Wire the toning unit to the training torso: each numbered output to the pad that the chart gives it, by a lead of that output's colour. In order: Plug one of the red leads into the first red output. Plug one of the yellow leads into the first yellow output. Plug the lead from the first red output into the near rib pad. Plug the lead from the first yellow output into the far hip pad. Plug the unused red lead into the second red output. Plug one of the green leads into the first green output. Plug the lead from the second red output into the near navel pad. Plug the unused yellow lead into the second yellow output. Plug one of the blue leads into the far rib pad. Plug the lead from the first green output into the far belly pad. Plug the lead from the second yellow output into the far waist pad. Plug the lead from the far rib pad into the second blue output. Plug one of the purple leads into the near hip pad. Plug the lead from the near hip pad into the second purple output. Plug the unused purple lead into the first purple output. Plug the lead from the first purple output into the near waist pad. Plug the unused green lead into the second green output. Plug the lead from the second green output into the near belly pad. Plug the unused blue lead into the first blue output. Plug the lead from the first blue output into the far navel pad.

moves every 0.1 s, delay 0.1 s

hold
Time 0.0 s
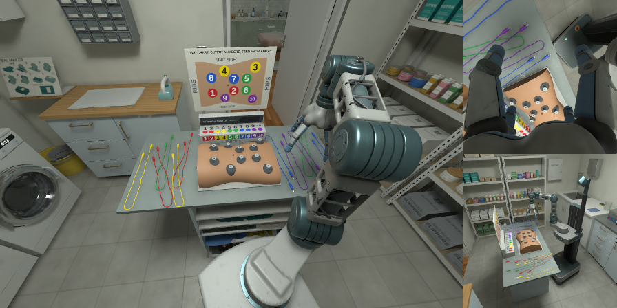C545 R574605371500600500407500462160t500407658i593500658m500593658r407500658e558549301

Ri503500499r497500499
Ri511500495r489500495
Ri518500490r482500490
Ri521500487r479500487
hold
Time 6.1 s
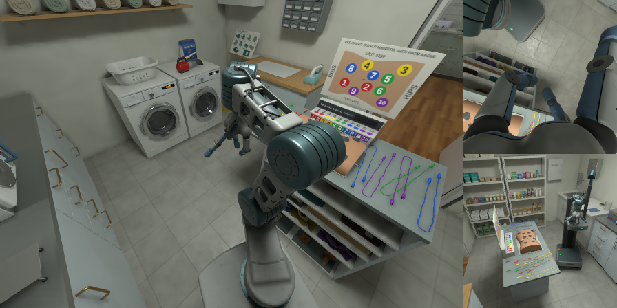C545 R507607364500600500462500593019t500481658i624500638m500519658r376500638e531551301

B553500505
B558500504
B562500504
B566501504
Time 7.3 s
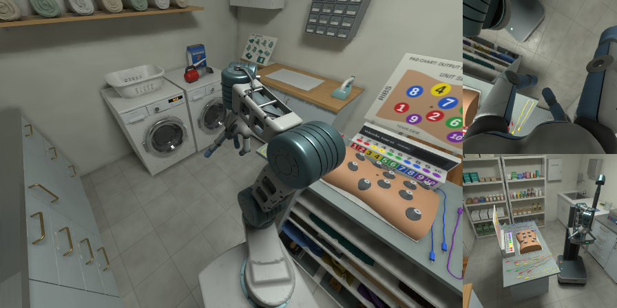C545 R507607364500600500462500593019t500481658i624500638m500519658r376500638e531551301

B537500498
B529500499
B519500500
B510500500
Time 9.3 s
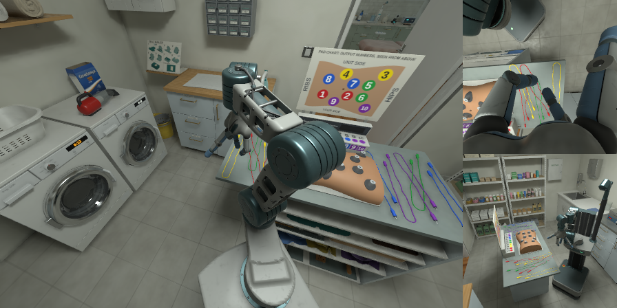C545 R508607365500600500462500593019t500481658i624500638m500519658r376500638e531551301

B523498418
B523498420
B522498422
B521498425
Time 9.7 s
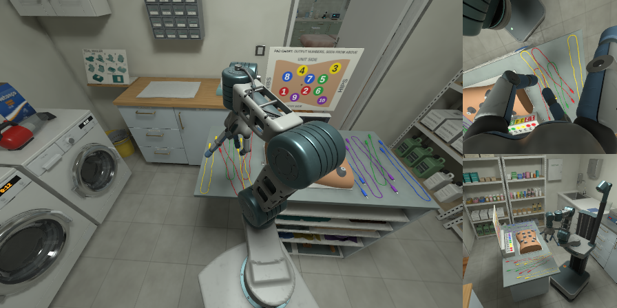C545 R508607365500600500462500593019t500481658i624500638m500519658r376500638e531551301

B520498428
B519499433
B518499439
B517499443
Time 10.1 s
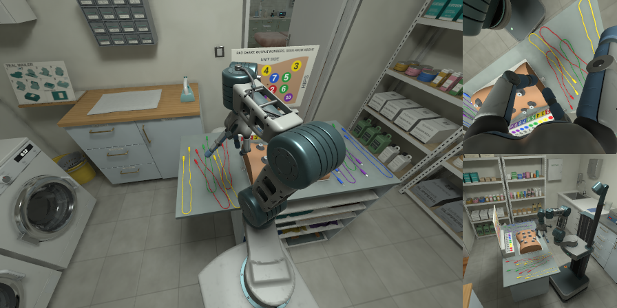C545 R508607365500600500462500593019t500481658i624500638m500519658r376500638e531551301

B515499448
B512499456
B510499464
R499499499 B508499472
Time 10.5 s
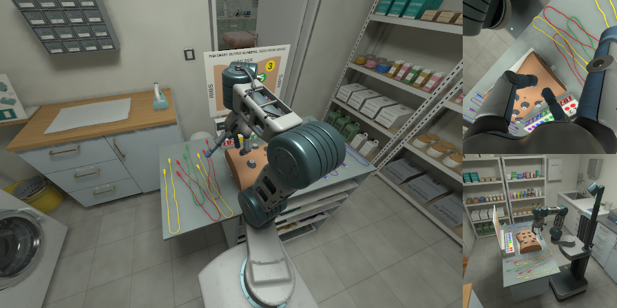C545 R508607365500600500462500593019t500481658i624500638m500519658r376500638e531551301

R499500500 B506499479
B504500487
R499500499
hold
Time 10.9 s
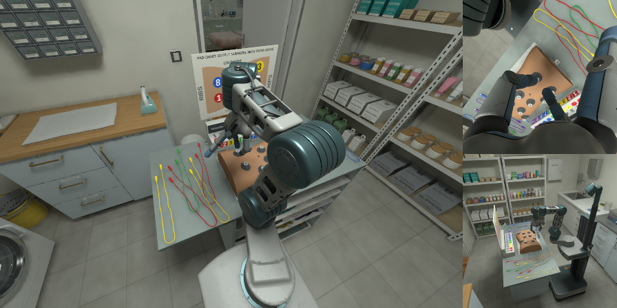C545 R507607364500600500462500593019t500481658i624500638m500519658r376500638e531550301

hold
hold
hold
B504500501
B513500502
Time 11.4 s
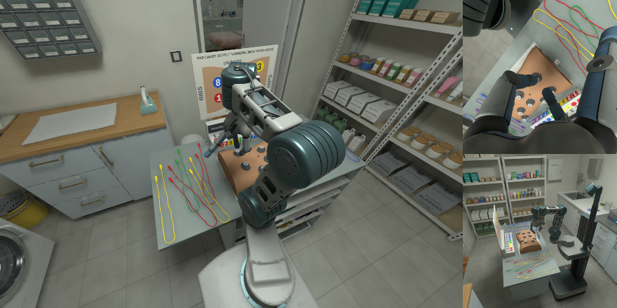C545 R507607365500600500462500593019t500481658i624500638m500519658r376500638e531550302

B521500504
B520500505
hold
hold
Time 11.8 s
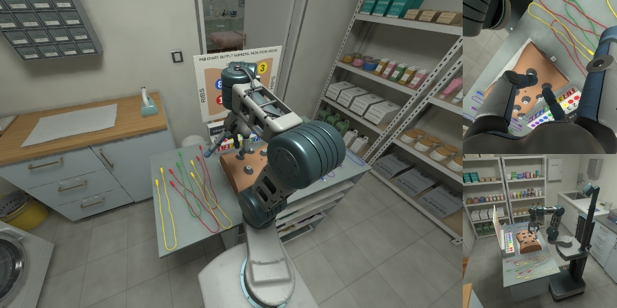C545 R507607364501600500462500593019t500481658i624500638m500519658r376500638e531550300

hold
hold
hold
hold
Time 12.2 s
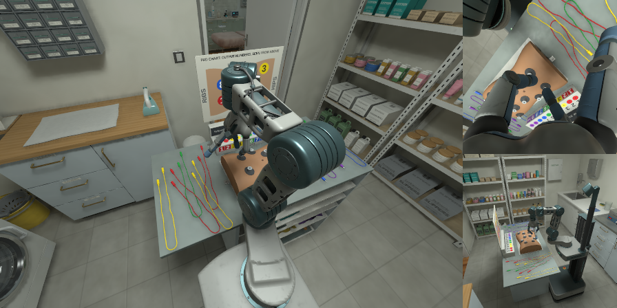C545 R507607364500600500462500593019t500481658i624500638m500519658r376500638e531550301

hold
hold
R501501507500510500500e488500496
R501502513500521500500e476500493
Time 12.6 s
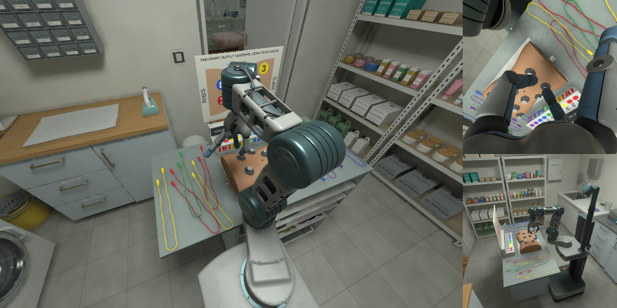C545 R507607365500600500464500593019t500481658i624500638m500519658r376500638e529551301

R501504519500529500500e473499498
R502505522500534500500e479497509
R504505524501538501500
R503505525501538500500
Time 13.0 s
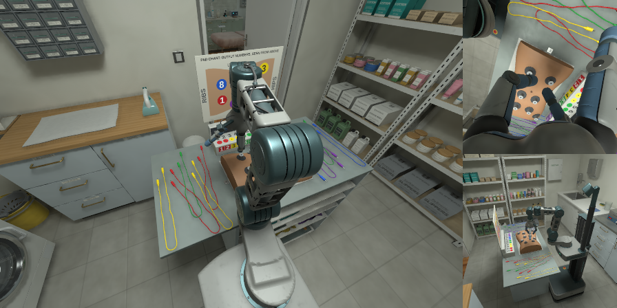C545 R508609373501600499508501600019t500481658i624500638m500519658r376500638e519549304

R502505524501538500500
R502505524501538500500
R503506524501538501500
R503506523501536501500
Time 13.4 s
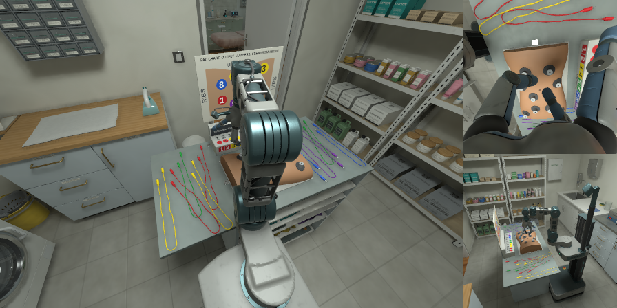C545 R509611384500600500561500579019t500481658i624500638m500519658r376500638e515549313

R502505519500529500500
R501503514500522500500
R501502507501512500500
hold
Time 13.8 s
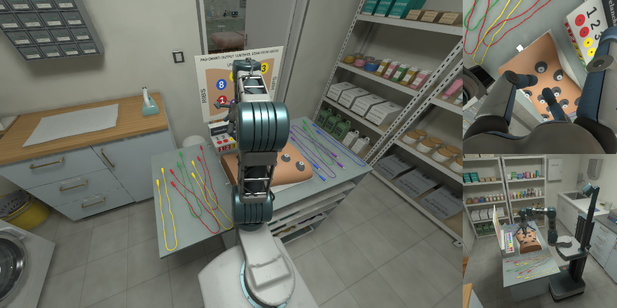C545 R510613391500600499587501550019t500481658i624500638m500519658r376500638e514549319

hold
hold
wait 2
R500500500
R500501500
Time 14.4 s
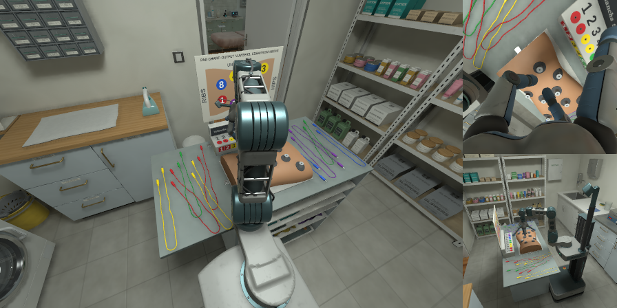C545 R510613391500600500587500549019t500481658i624500638m500519658r376500638e514549319

hold
hold
hold
R488508503
R474517507
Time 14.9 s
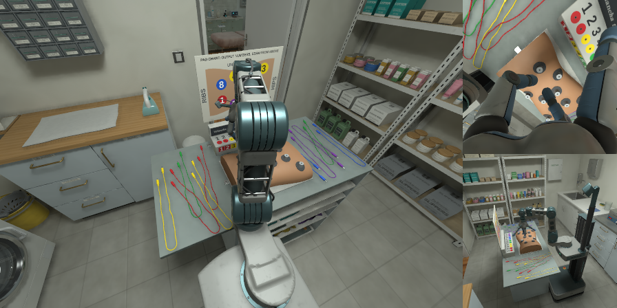C545 R510614391500600500587500549019t500481658i624500638m500519658r376500638e513549320

R461525510
R454530512
R452532513
R451532513
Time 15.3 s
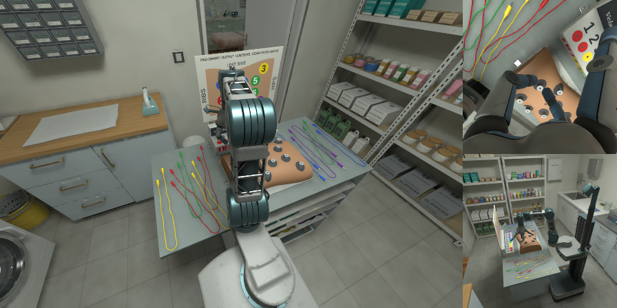C545 R493625396500600500587500549019t500481658i624500638m500519658r376500638e505551327

R450532513
R450532513
R451532513
R454530513
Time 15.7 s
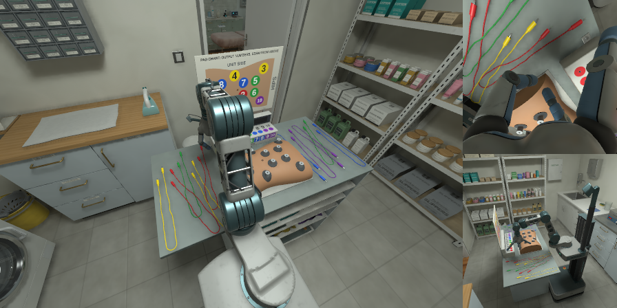C545 R471639401500600499587500549019t500481658i624500638m500519658r376500638e494556338

R463524510
R473518507
R487509504
R496503502
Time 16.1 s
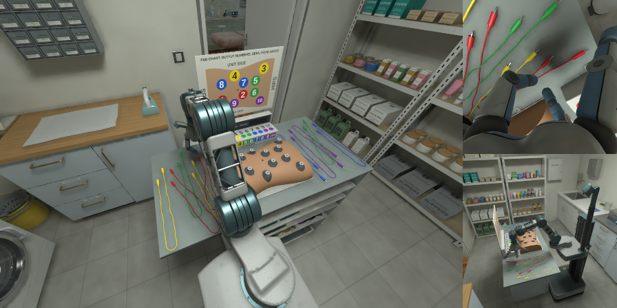C545 R457649405500600500587500549019t500481658i624500638m500519658r376500638e486562343

hold
hold
hold
hold
R500498500
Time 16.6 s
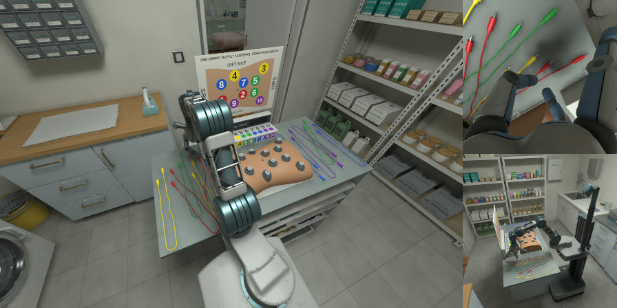C545 R457649405500600500587500549019t500481658i624500638m500519658r376500638e486562343

hold
hold
hold
R497512505
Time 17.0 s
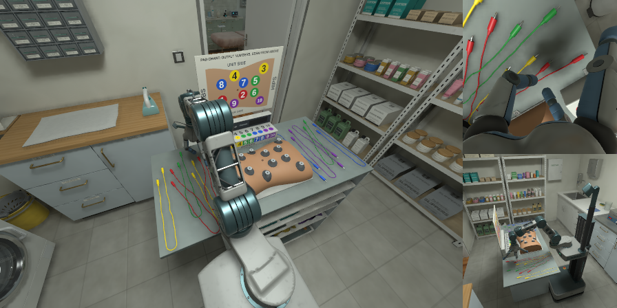C545 R457649405500600500587500549019t500481658i624500638m500519658r376500638e487561343

R495526509
R494532511
R495530510
R497524506500500500500
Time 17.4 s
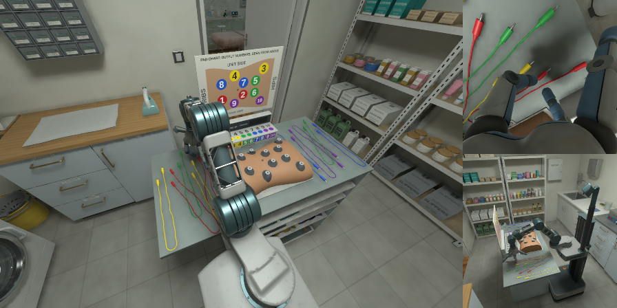C545 R455660409500600500587500549019t500481658i624500638m500519658r376500638e483568349

R499519502
R499510500
R500503500
hold
